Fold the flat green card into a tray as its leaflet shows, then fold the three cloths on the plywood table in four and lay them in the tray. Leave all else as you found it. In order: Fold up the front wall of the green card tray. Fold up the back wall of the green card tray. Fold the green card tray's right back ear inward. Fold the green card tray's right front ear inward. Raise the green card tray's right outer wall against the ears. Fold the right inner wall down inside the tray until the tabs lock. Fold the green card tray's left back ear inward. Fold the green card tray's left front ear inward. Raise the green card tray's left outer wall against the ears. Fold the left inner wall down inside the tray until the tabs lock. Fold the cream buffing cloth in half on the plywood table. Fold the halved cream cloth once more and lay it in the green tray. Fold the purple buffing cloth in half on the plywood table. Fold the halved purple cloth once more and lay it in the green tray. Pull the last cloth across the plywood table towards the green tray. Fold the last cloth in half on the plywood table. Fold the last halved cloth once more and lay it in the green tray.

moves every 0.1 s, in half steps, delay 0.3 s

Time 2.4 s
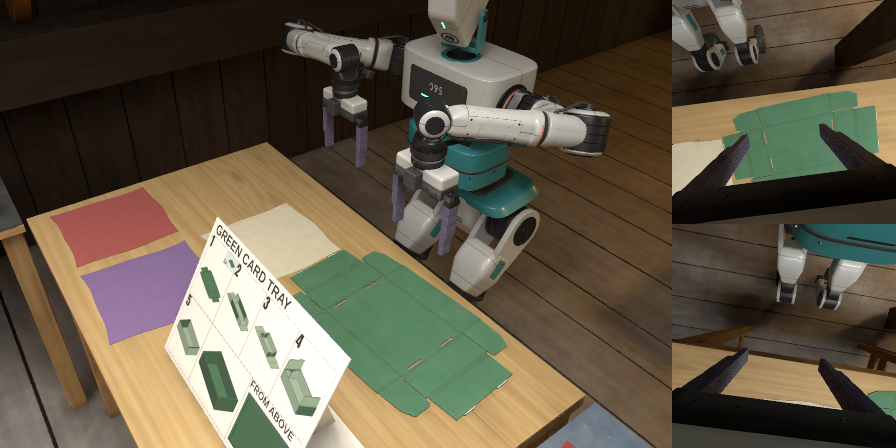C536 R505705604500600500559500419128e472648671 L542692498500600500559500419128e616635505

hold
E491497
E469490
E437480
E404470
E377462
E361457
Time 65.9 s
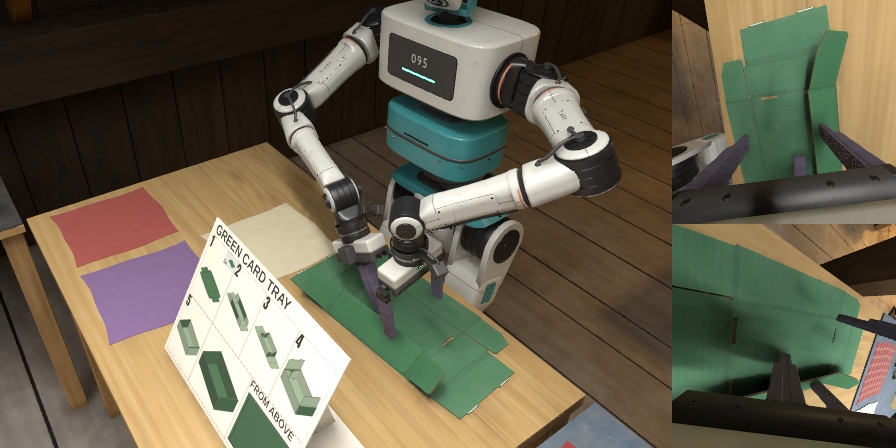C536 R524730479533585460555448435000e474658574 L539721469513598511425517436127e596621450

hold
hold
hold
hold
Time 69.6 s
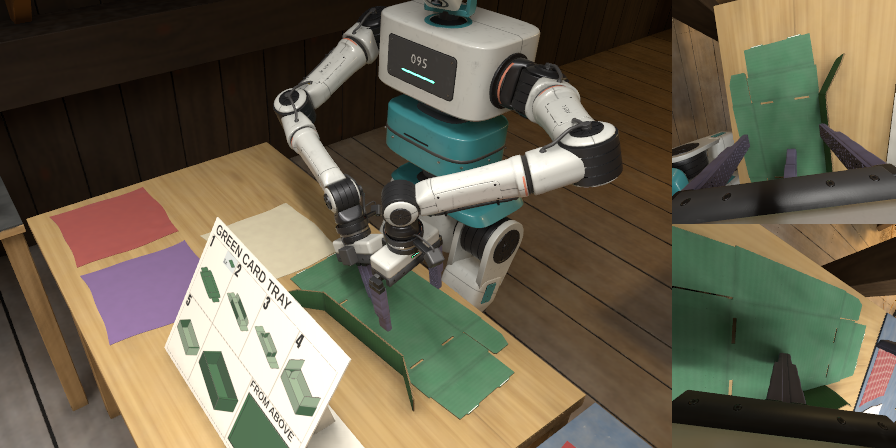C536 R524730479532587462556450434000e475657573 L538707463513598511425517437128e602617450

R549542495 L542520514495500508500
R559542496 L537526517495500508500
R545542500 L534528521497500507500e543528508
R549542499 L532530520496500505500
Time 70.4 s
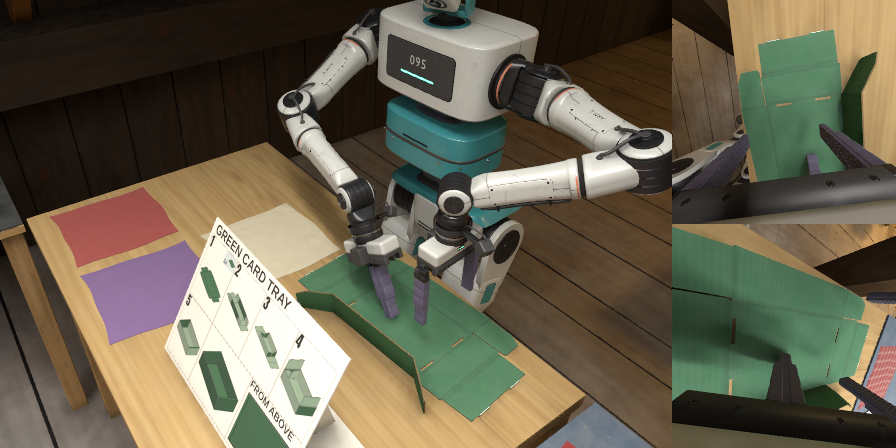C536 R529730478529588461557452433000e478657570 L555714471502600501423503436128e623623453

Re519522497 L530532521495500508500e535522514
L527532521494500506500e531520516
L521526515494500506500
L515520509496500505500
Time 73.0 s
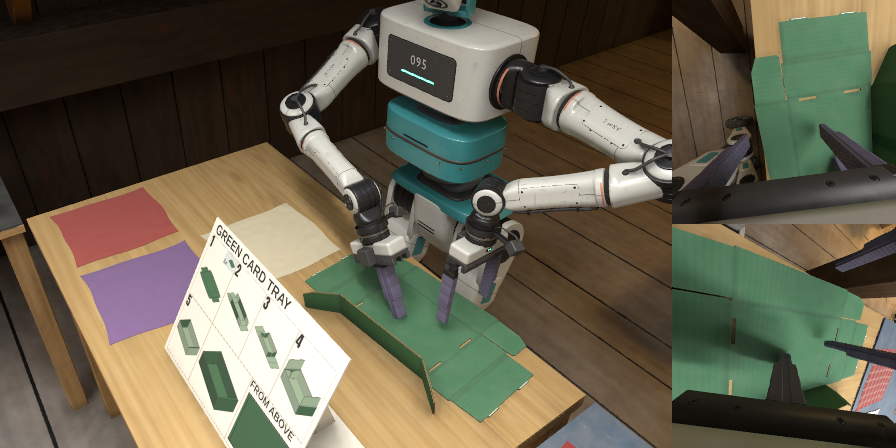C536 R533730478531587461556451434000e479657569 L566725479492599493424490436128e636630459

R511514507
R511514507
R511514507
hold
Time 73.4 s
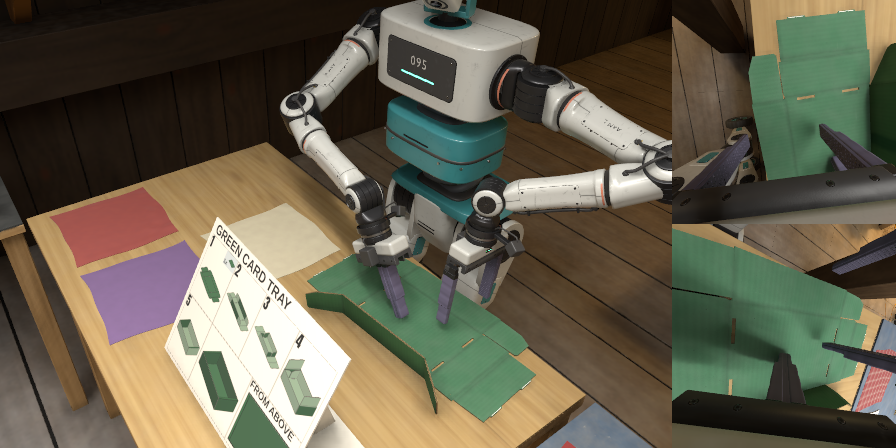C536 R534729478531587462556451433000e479657569 L566725479492599494424490436128e636630459

hold
R506514506
R506514506
hold
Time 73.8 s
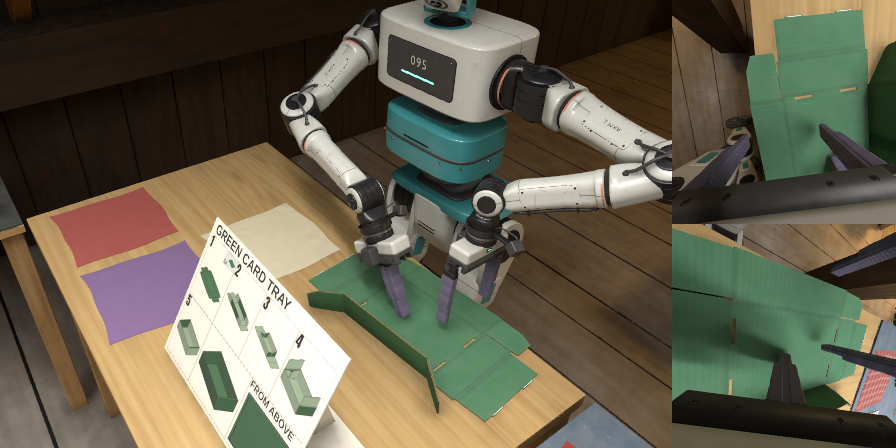C536 R535729478531587462556451433000e479657569 L566725479492599494424490436128e636630459

R506518506
R506522506
R506526506
R506528506
R506528506
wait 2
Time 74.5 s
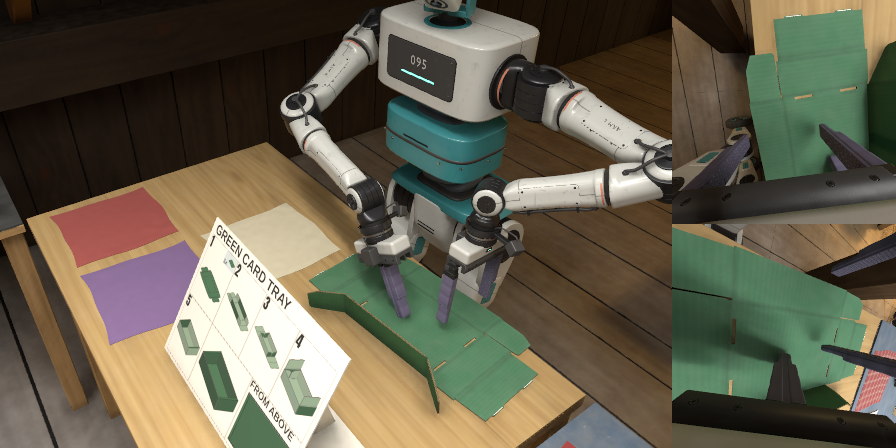C536 R535730478531587461556450434000e479657569 L566725479492599493424490436128e636630459

R506528506 L498516497
R506530506 L494528494500498500500
L493530493
L493526493
L493516493
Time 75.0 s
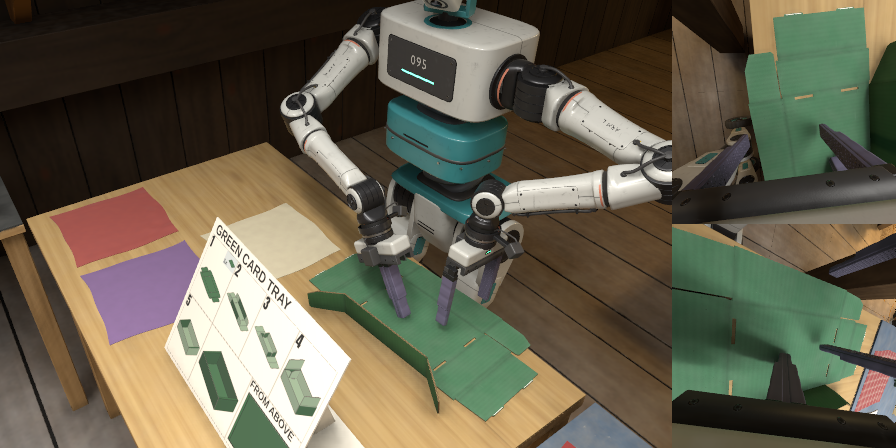C536 R535730478531587461556450434000e479658569 L565728479492599493424490436128e634630458

L493508493
L492502491
L491502489
L492494491
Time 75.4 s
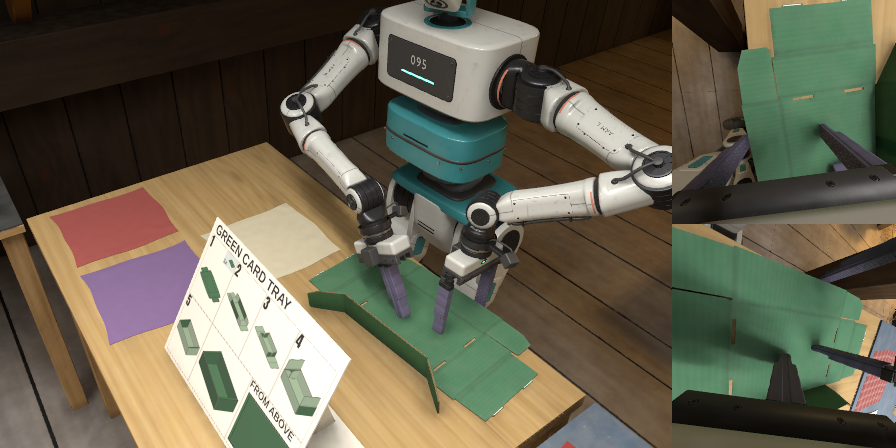C536 R535730478531587461556450434000e479658569 L564732478492599493425490435127e631631457

L492486491
L491478489
L488474489
L485472488
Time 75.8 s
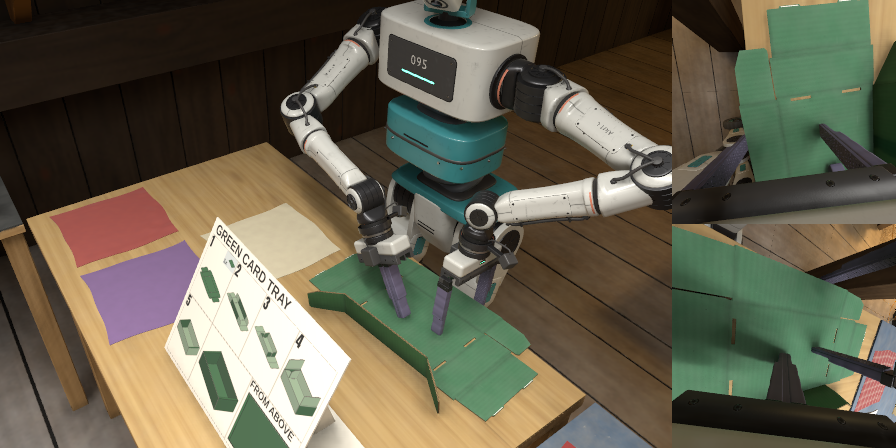C536 R535730478531587461556450434000e479658569 L563730477493600494424491435128e631631457

L483472485
L479472482
L477472479
L473476477
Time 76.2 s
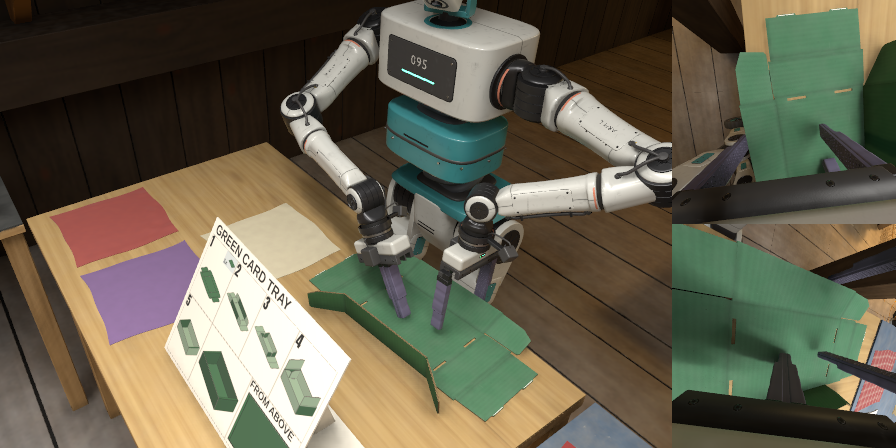C536 R535730478531587461556450434000e479658569 L562725477493600494424491435128e632630457

L472480475
L468486473
L466492469
L465490468
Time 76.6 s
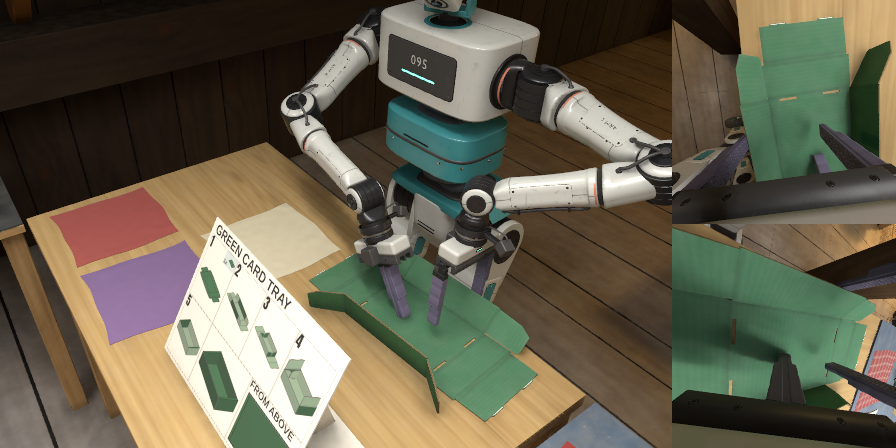C536 R535730478531587461556450434000e479658569 L559720474494600495424492435128e631629456

L466488469
L467494471
L468500473
L470506472
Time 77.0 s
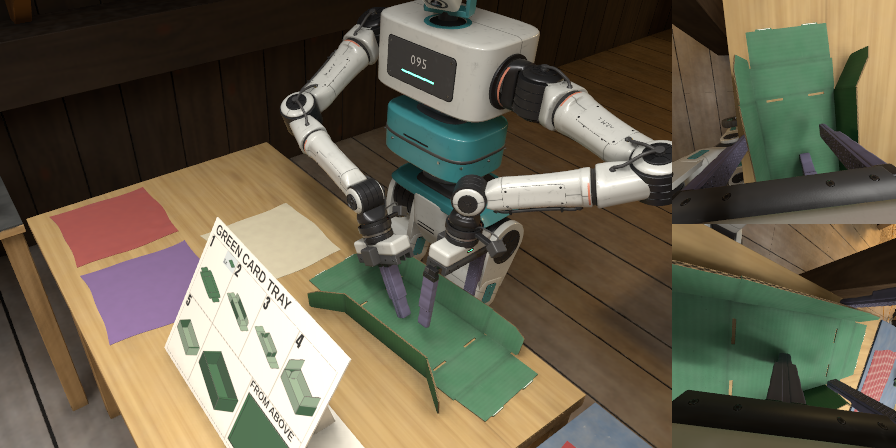C536 R535730478531587461556450434000e479658569 L553717468493600494424491435128e627628455

L470512472
L472518475
L476520477
L486514485
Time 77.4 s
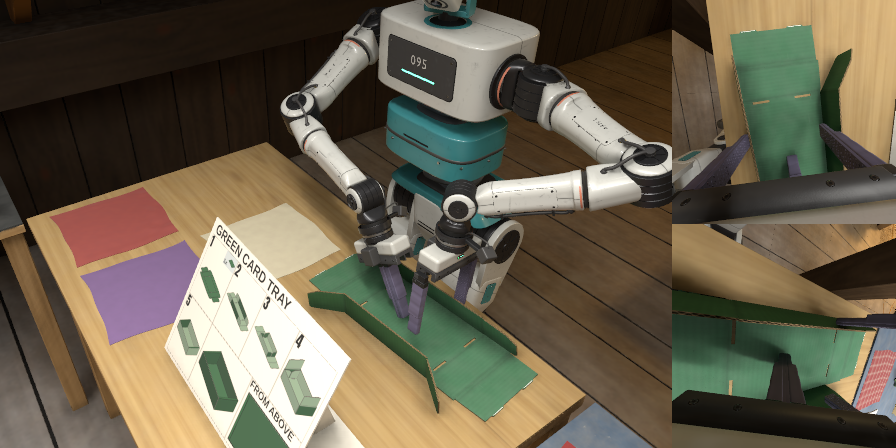C536 R535730478531587461556450434000e479658569 L547719464493600494424491435128e622628453

L492506491
hold
hold
hold
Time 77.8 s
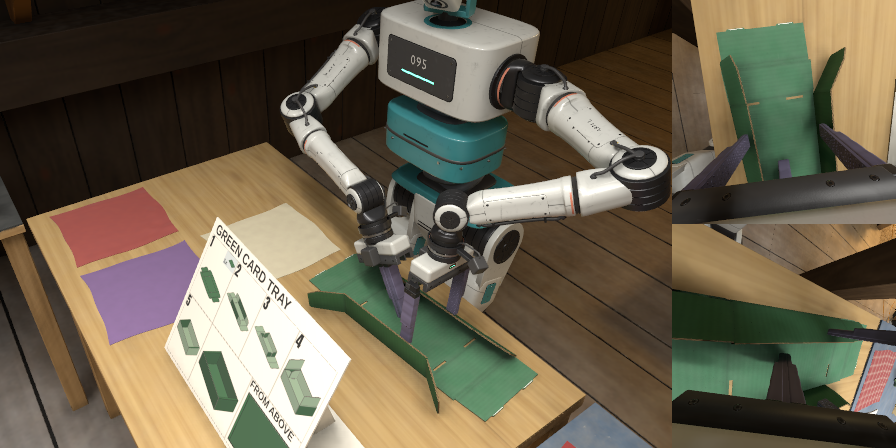C536 R535730478531587461556450434000e479658569 L545721462494600494424491435128e619629452

hold
hold
hold
hold
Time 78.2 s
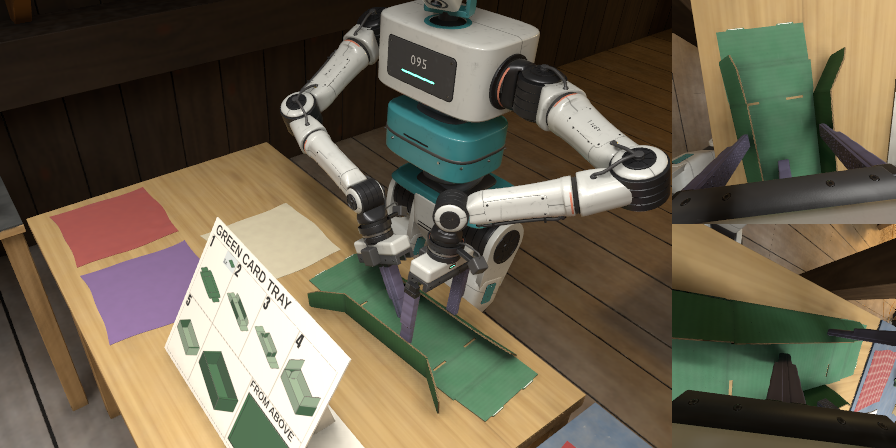C536 R535730478531587461556450434000e479658569 L545721462494600494424491435128e619629452

hold
hold
hold
hold
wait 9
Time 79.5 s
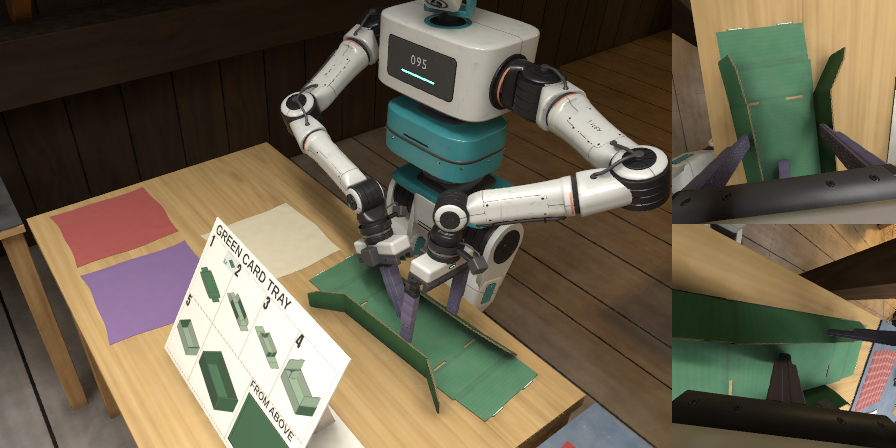C536 R535730478531587461556450434000e479658569 L545721462493600494424491435128e619629452

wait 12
L499508498499500503482
L502514499
L502520499
L497522495
L487520487
L485522484
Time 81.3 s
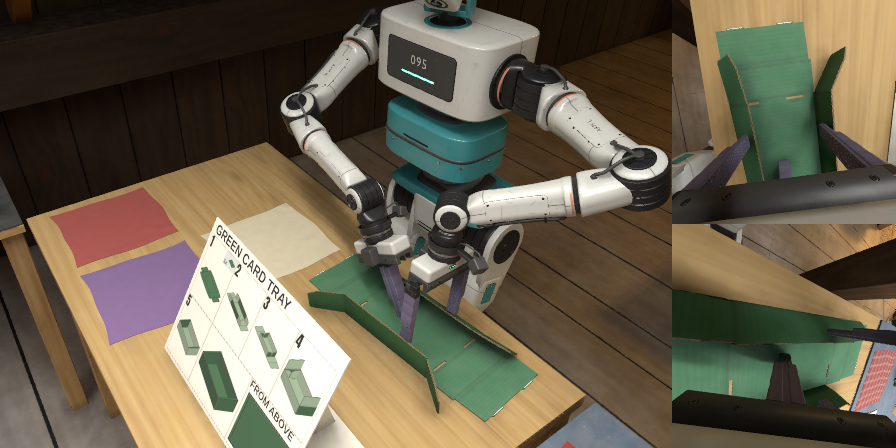C536 R535730478531587461556450434000e479658569 L546721462494600495424492435126e619629452

L485524484
L485526484
hold
L486524485
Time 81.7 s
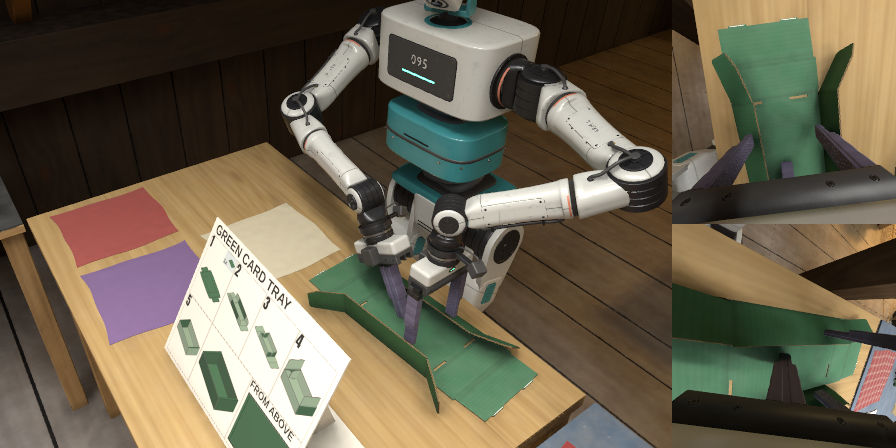C536 R535730478531587461556450434000e479658569 L546723463496600497424495435113e618630452

hold
hold
hold
L489520486
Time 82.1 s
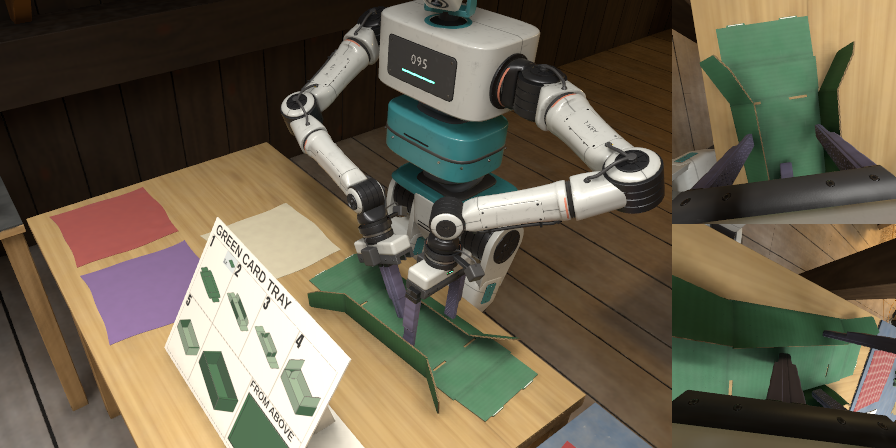C536 R535730478531586461556450434000e479658569 L546724463497600497424496435113e617630452

hold
hold
hold
hold
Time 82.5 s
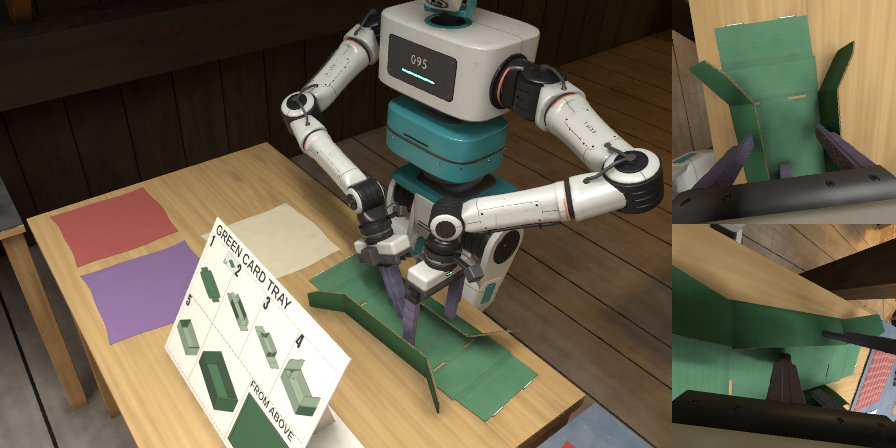C536 R535730478531586461556450434000e479658569 L546724462497600497424496435112e617630452

hold
hold
hold
hold
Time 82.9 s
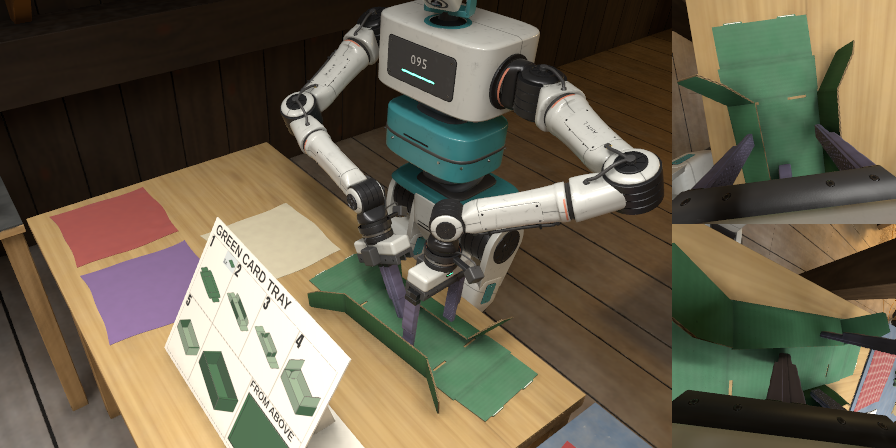C536 R535730478531586461556450434000e479658569 L545725462496600496424494435112e617630452

hold
L495502492
L496492493
L502478499
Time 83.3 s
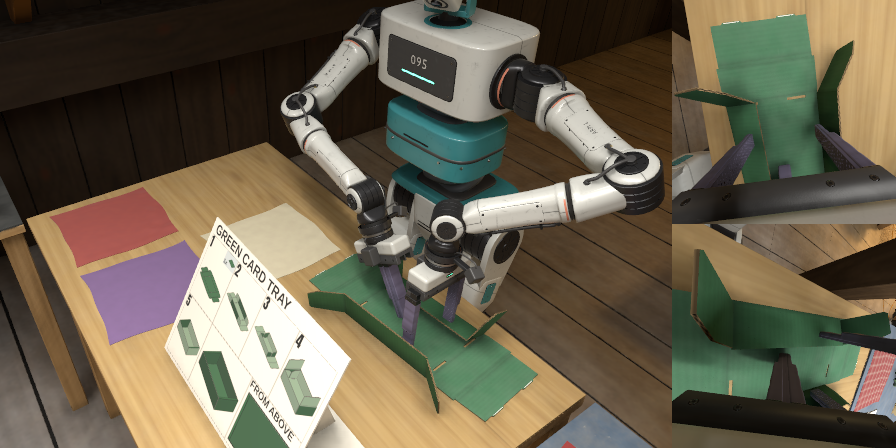C536 R535730478531587461556450434000e479658569 L545725462495600496424493435112e617630452

L510470505496500505500
L520470513
L526472519
L528476522
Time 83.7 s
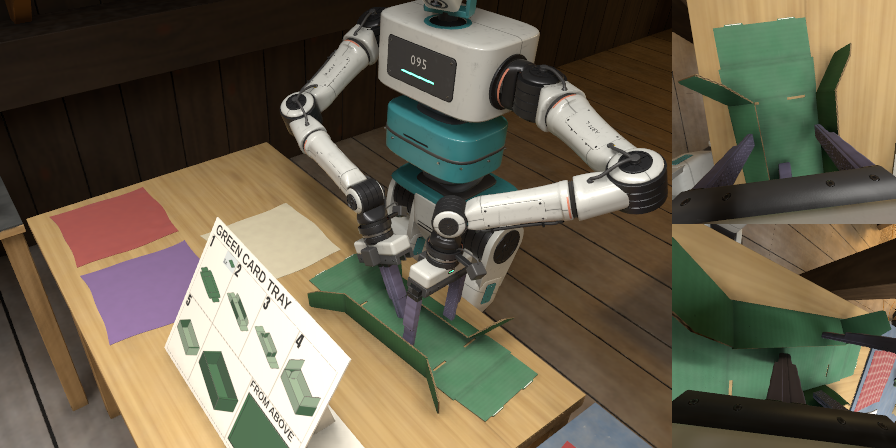C536 R535730478531587461556450434000e479658569 L546722463493600495424491435110e621629453

L529482524
L527484521
L520482513
L509478506
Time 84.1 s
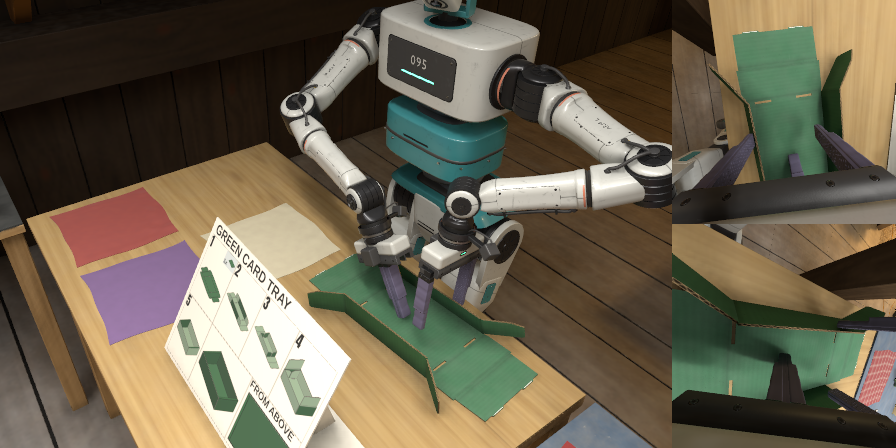C536 R535730478531587461556450434000e479658569 L552716468492599493424490435110e628628455

L500476500
L498486497
hold
L500502496
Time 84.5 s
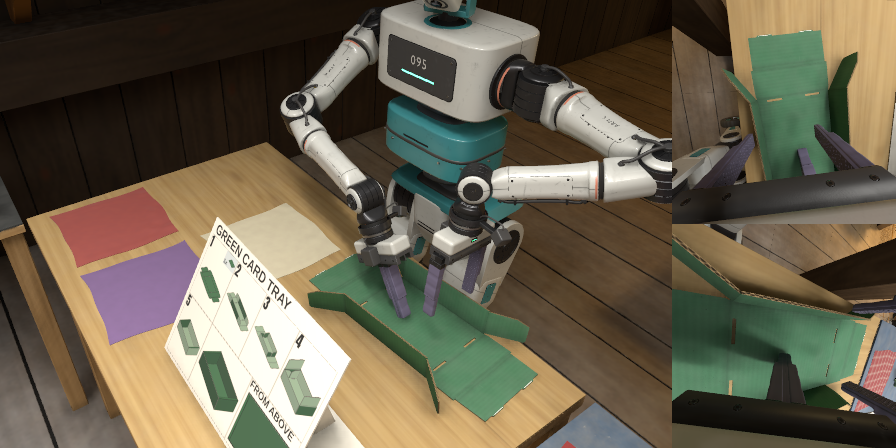C536 R535730478531587461556450434000e479658569 L555711471492599493424489435110e632628457

hold
L501502497500500500460
L513502499502506499460
L531504500501512497460
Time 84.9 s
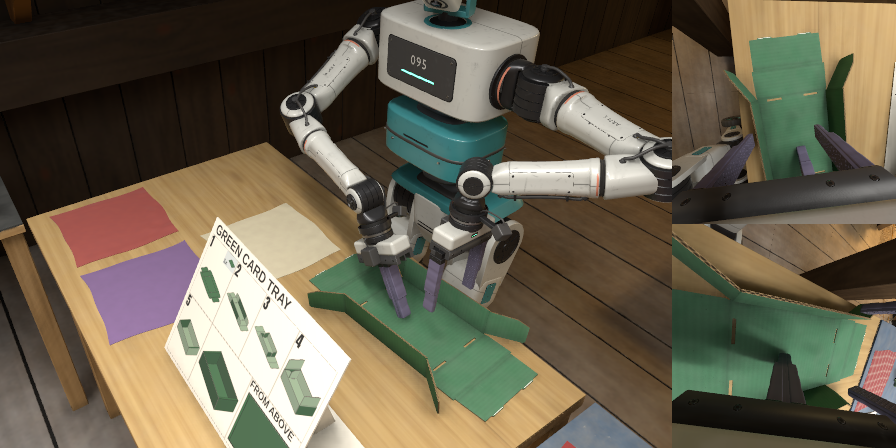C536 R535730478531587461556450434000e479658569 L555709470492599493424490435110e632627457

L549504500502518496460
L563504498504524495460
L567504498504526495460
L568504499503528493460e562506549
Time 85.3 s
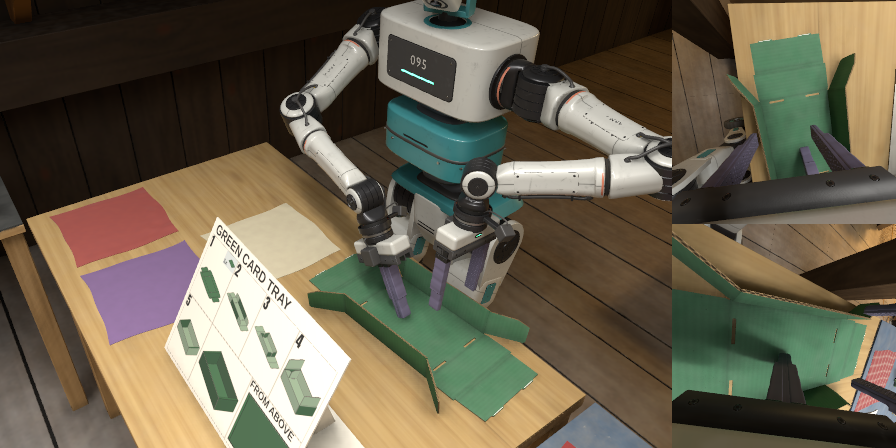C536 R535730478531587461556450434000e479658569 L559709470493600494420491440074e638628460

L568502499503528493460e561510551
L568504499503528493460
L564506497503528493469
L557514497503526493500
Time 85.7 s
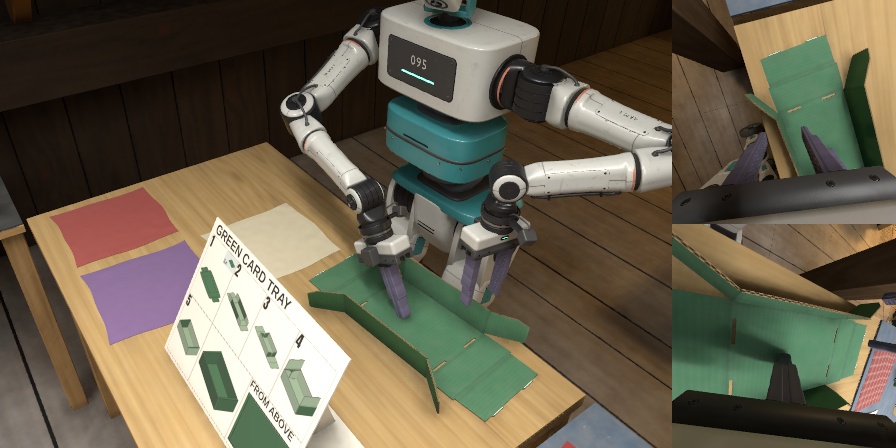C536 R535730478531587461556450434000e479658569 L574710471496600498410496457041e652629470

L539532499502520496500
L522552498502512499500
L510550496500508500500
L502540496
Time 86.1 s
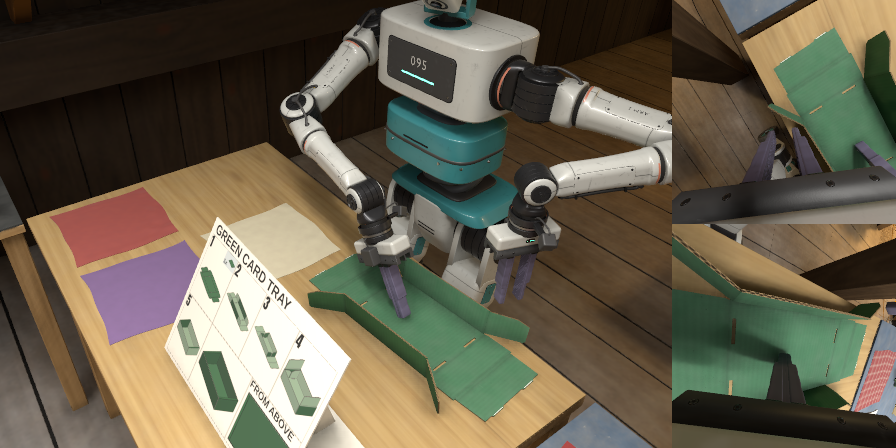C536 R535730478531587461556450434000e479658569 L587712471500600500403500476025e661629479

L501528497
L503520493
L504512481500494500500
L503506467500488500500e498506501
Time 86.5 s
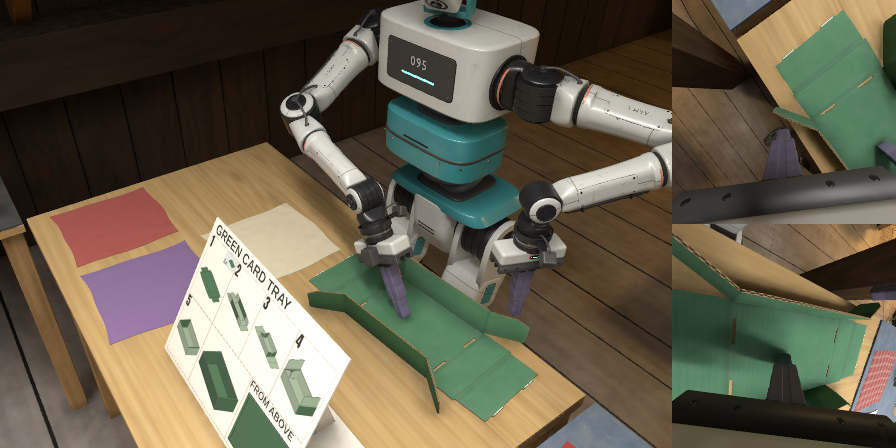C536 R535730478531587461556450434000e479658569 L589721471500600500402500481000e659628478

L496502453500484500500e493508493
L490502443500482500500e485506484
L475502442500482500500
L464502447500482500500
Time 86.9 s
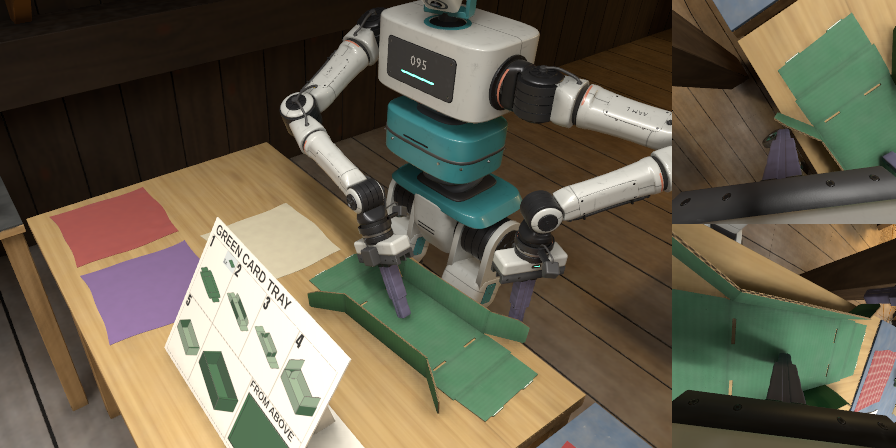C536 R535730478531587461556450434000e479658569 L590723466500600500403500475000e659629477

L456502457500482500500
L454502468500482500500
L448502481500482500500
L444502490500482500500
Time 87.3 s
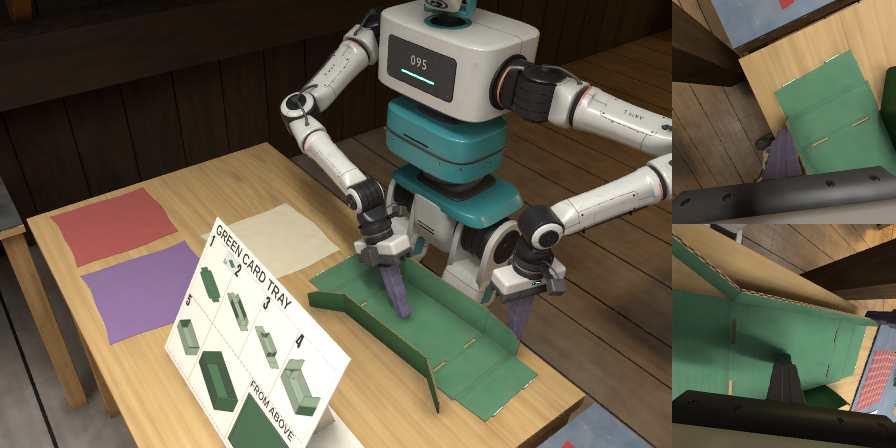C536 R535730478531587461556450434000e479658569 L584723454500600500407500462000e651629469

L442502506500482500500
L441502519500482500500
L451502527498484501500
L461502532499488503500
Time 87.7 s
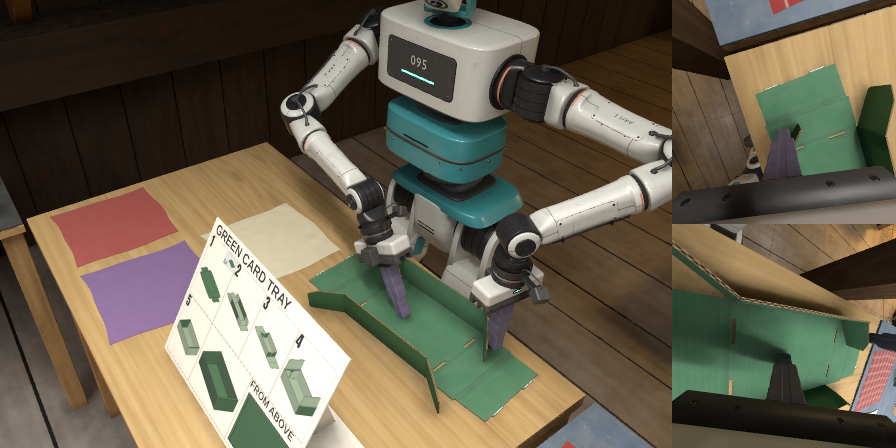C536 R535730478531587461556450434000e479658569 L573723451501600500414501450000e640628461

L471502537501490502500
L479502537502492499500
L486502535500494500500
L494502532501494502500
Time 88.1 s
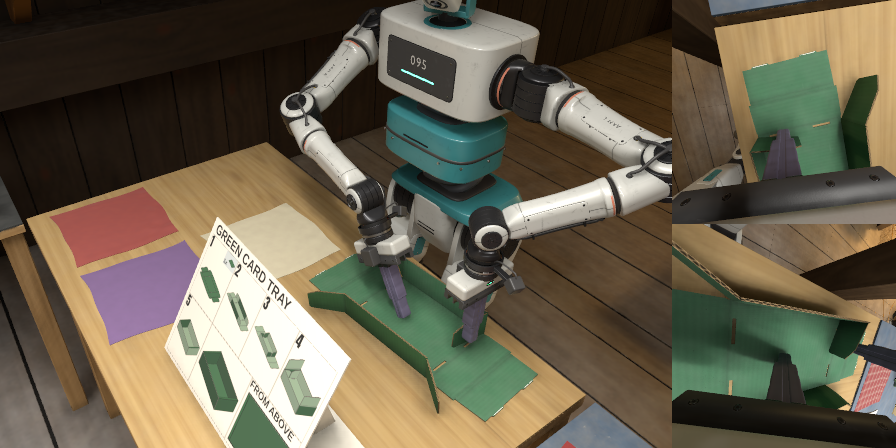C536 R535730478531587461556450434000e479658569 L563723458500600500420500440000e632629457

L500502526
L500502519502498499500
L501502509
hold
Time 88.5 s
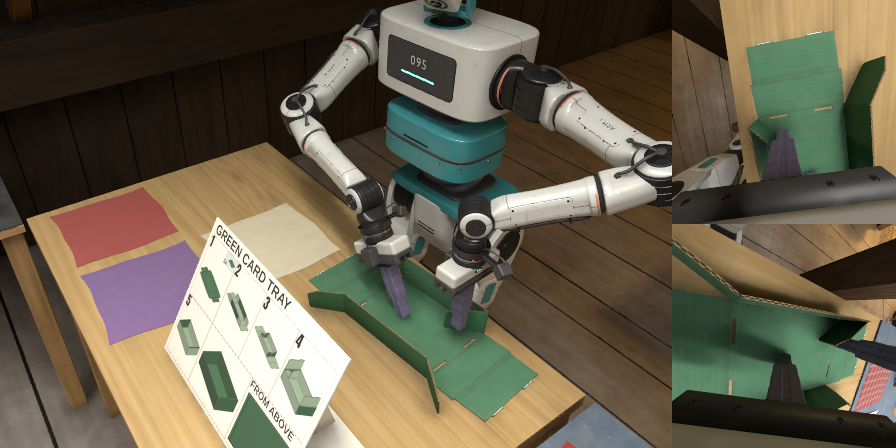C536 R535730478531587461556450434000e479658569 L560723466500600500423500436000e630629456

hold
hold
hold
L500502500
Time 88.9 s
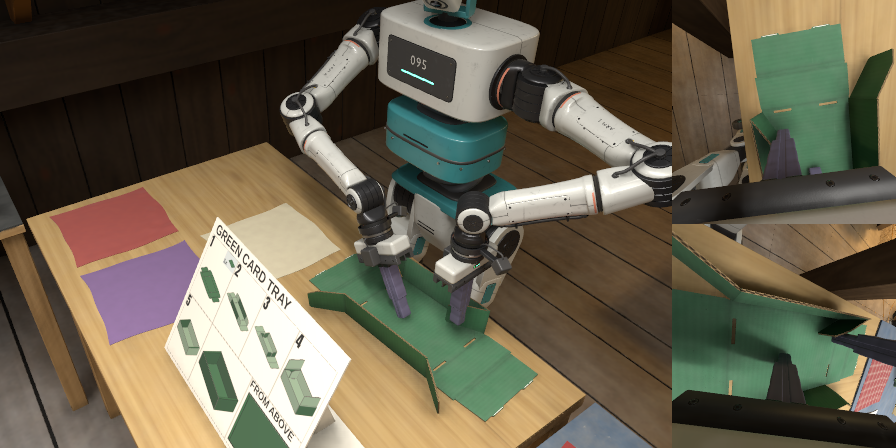C536 R535730478531587461556450434000e479658569 L560723468500600500423500436000e629629456

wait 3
L499498484500498500500
L500494469
L507486458
L515478453
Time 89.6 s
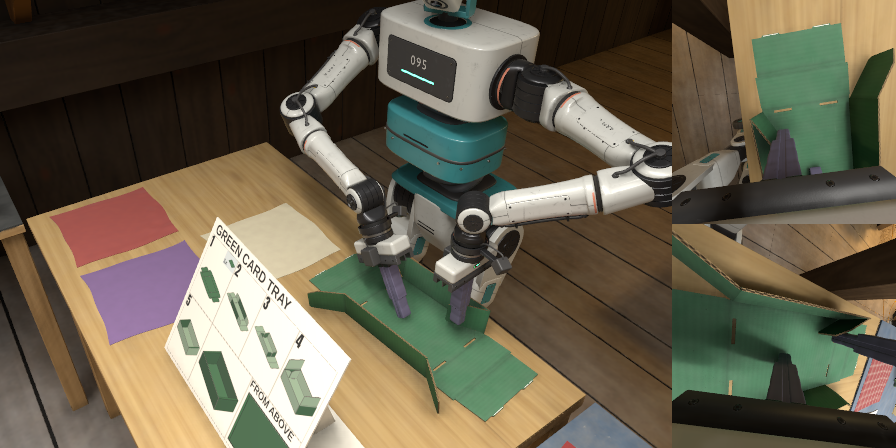C536 R535730478531587461556450434000e479658569 L560723468501600500423501436000e629629456

L522474453
L526470460
L526466470
L520466480
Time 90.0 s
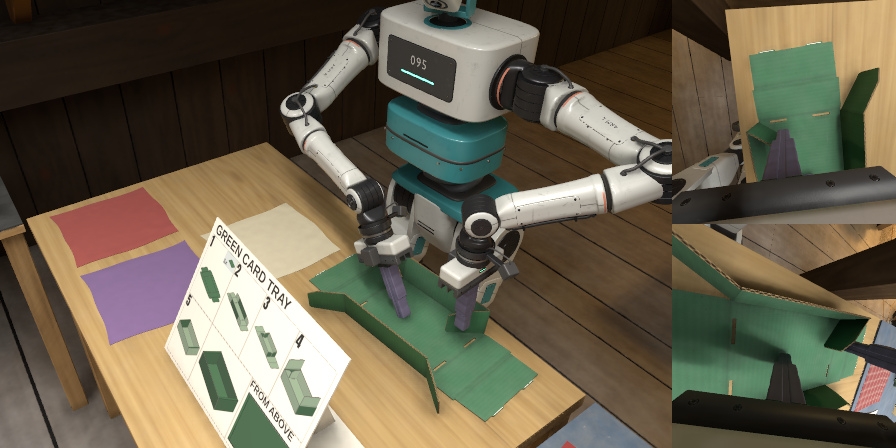C536 R535730478531587461556450434000e479658569 L563719459500600500424500435000e635628458

L511478491
hold
hold
hold
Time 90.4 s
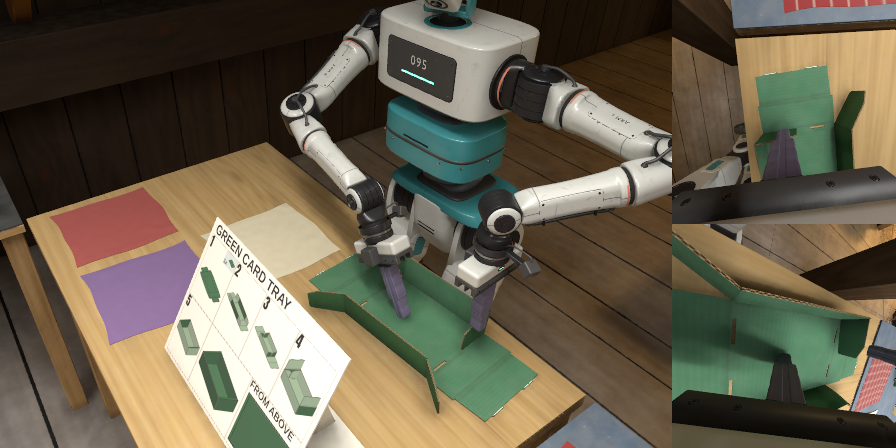C536 R535730478531587461556450434000e479658569 L567711453500600500424500435000e640628461

hold
L486502485
L470502472
Re509512499 L453502459e451490474
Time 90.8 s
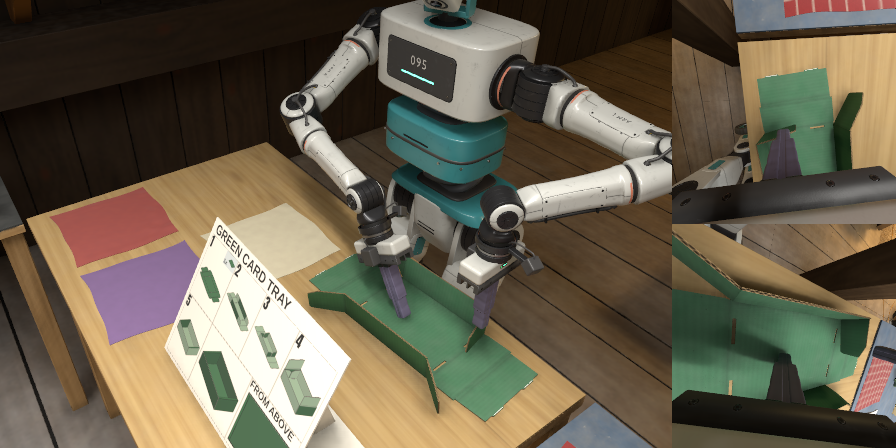C536 R535730478531587461556450434000e479658569 L568711454500600500424500435000e640628461

L442500449e439486470
L437498445
L435502446
L434502445
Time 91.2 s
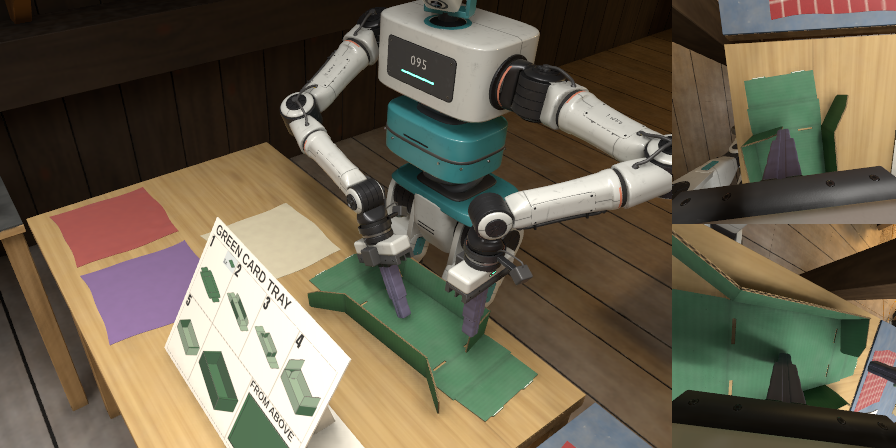C536 R535730478531587461556450434000e479658569 L558711445501600500424501435000e630626456

L436502444
L437502445
L438506447
L449526457e436506496
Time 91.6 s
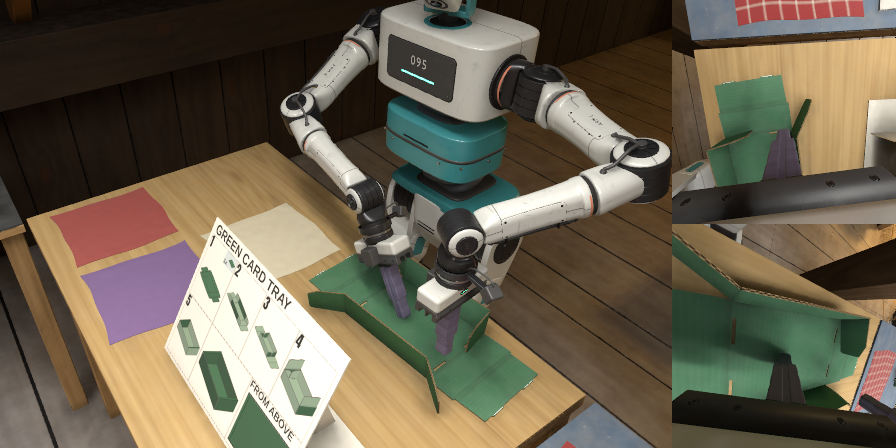C536 R535730478531587461556450434000e479658569 L544711434501600501424501435000e614625451

L463546467e448510497
L482550478
L496546490
L504534495
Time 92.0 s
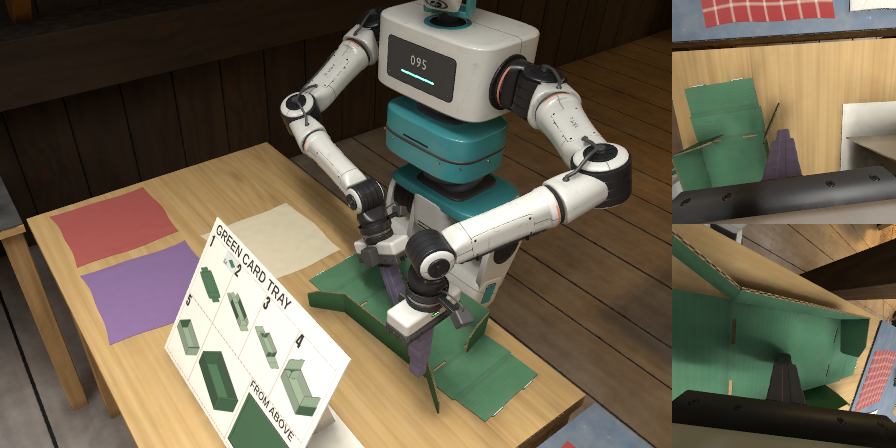C536 R535730478531587461556450434000e479658569 L533715425501600501424501435000e599627450

L507524496
L520514490
L534506486
L550502490
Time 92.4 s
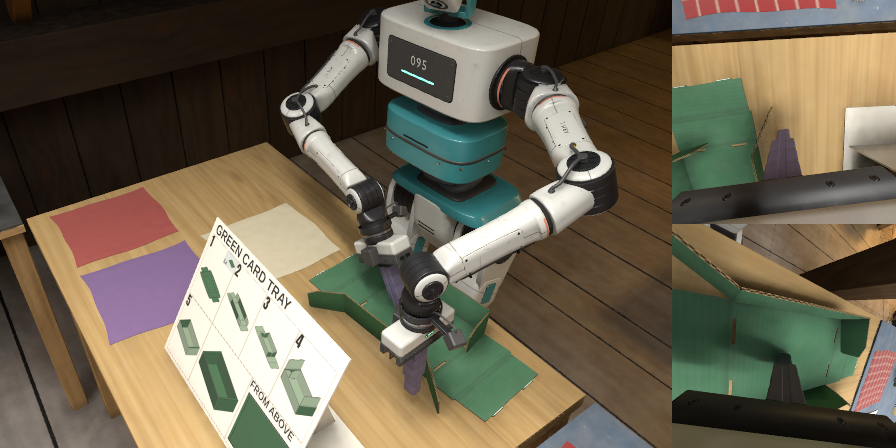C536 R535730478531587461556450434000e479658569 L533723424501600500424501435000e598629450

L560502498
L563502510
L557502523
L546502532
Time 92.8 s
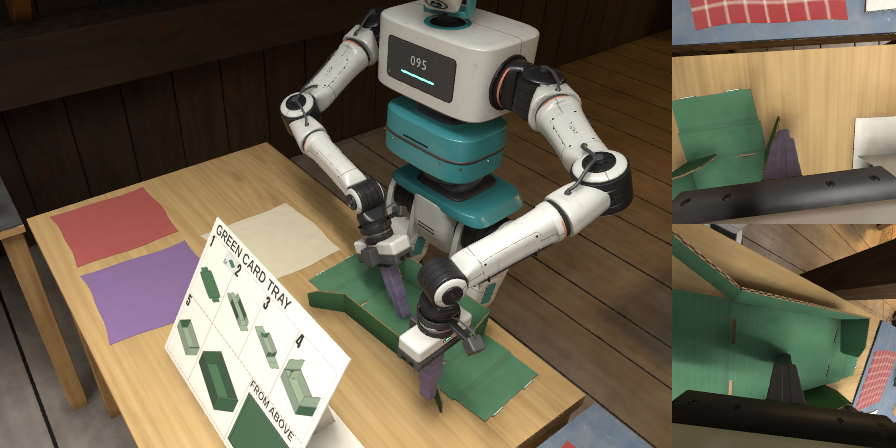C536 R535730478531587461556450434000e479658569 L543723422500600500424500435000e607629450

L537504540
L526504548
L515502554
L501502558
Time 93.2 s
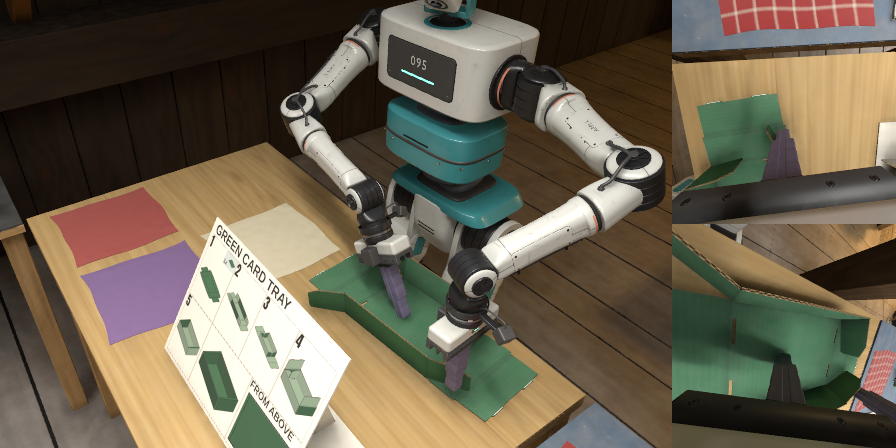C536 R535730478531587461556450434000e479658569 L553723429500600500424500435000e619629452

L488502560
L479502553
L474502540e481494493
L470502531e471494492
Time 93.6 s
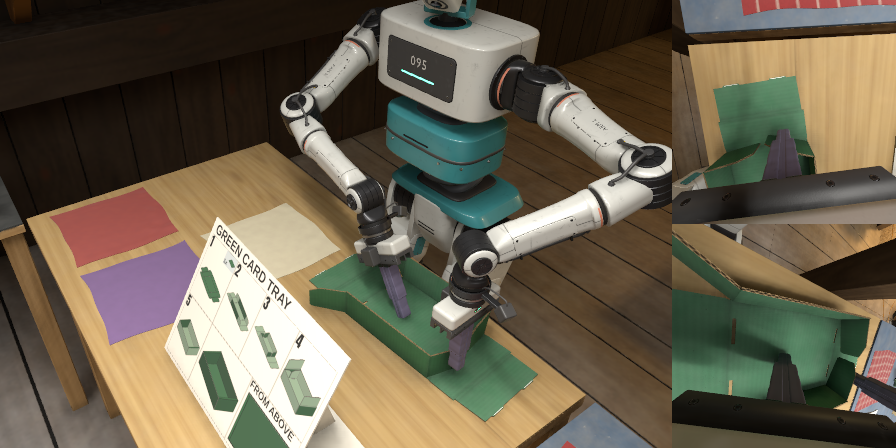C536 R535730478531587461556450434000e479658569 L554723444500600500424500435000e623629453

L464502525e466496491
L464504518
L466502510
L472502504
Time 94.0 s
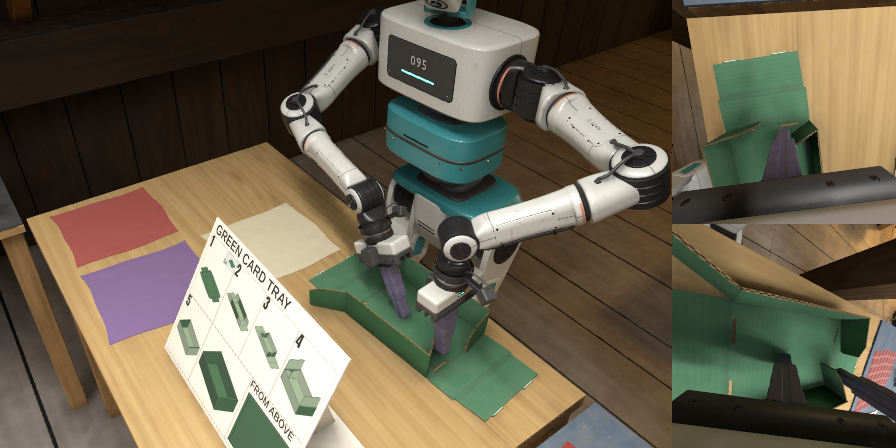C536 R535730478531587461556450434000e479658569 L548723450501600500424500435000e617628452

L479502501
L489502498
L498502497
L514498496
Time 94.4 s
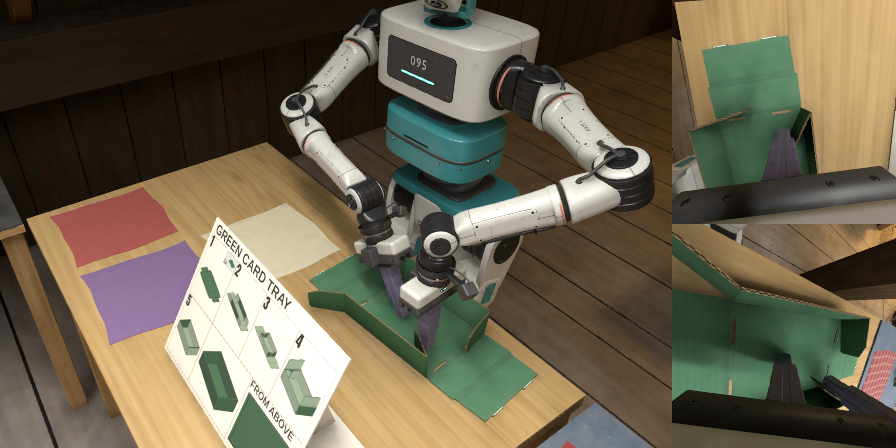C536 R535730478531587461556450434000e479658569 L542723452501600500424501435000e611628451

L528494492
L537486484501502502500
L542480476501508502500
L541474467500516500500
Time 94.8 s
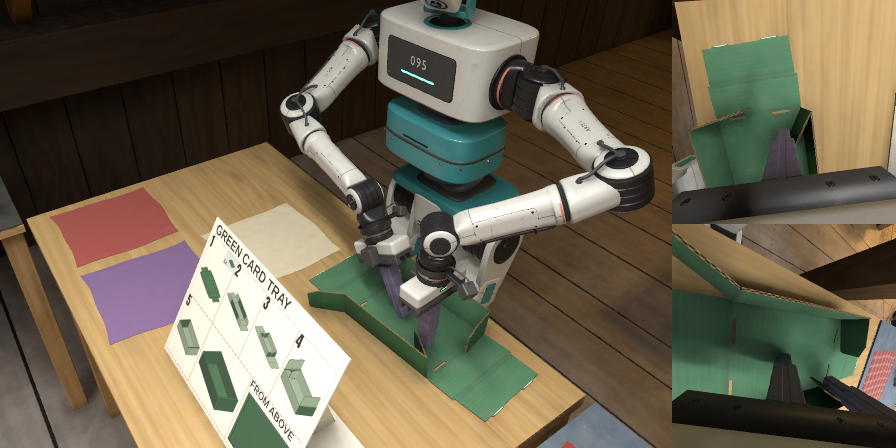C536 R535730478531587461556450434000e479658569 L544722451501600500424500435000e614628451

L534470464500524500500
L523466469502530499500
L513466475501530497500
L506478484499518498500
